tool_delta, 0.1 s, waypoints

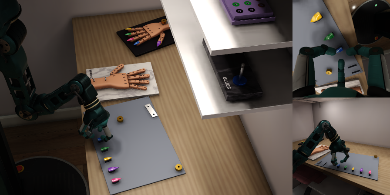R -178 1346 1096, 0 100 0, -75 0 66, 29, tips 0 -23 137, 20 11 136, -20 11 136. Base. Camera 1389, 0 72 70, 100 0 0

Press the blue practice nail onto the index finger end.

R501501517499499501501t500500500i499500500m501500500 B500500500
